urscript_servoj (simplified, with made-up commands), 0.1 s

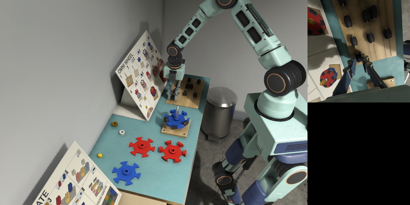R joints 60 49 14 101 -20 32 -100, 355 -377 35, 0 0 -100, -92 39 0, 21. Torso joints 410. Base. Camera 603 796 996, -10 -76 -65, -99 12 0
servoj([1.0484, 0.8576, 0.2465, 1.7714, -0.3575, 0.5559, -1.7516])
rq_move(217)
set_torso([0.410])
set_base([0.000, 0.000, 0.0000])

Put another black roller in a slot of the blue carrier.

servoj([1.0510, 0.8213, 0.2552, 1.7877, -0.3469, 0.5753, -1.7458])
rq_move(255)
